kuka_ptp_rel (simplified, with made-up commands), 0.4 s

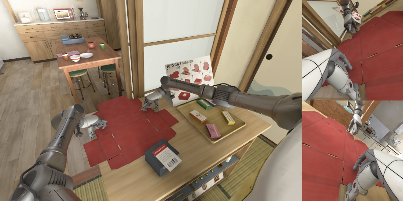R joints 53 32 -43 57 94 -59 -58, 764 -169 7, 5 13 -99, 31 94 14, 27, tips 15 20 122, 17 79 124, 6 47 80, -11 43 72. L joints 52 33 -43 59 93 -58 -57, 761 180 7, 5 -13 -99, -33 93 -14, 28, tips 15 -19 122, 17 -79 123, 6 -47 80, -11 -43 72. Torso joints 705. Base. Camera 130 242 667, 66 -44 -60, -55 -84 1

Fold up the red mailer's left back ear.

R: PTP_REL {A1 -2.75, A2 0.91, A3 4.95, A4 1.38, A5 4.79, A6 0.53, A7 -4.60}
R: GRIP(14.7)
R: SET_thumb({thumb_x 0.3, thumb_y 0.9, thumb_z 0.8})
L: PTP_REL {A1 -2.45, A2 0.83, A3 4.57, A4 0.94, A5 5.17, A6 0.66, A7 -4.93}
L: GRIP(14.7)
L: SET_thumb({thumb_x 0.1, thumb_y -1.7, thumb_z 0.0})
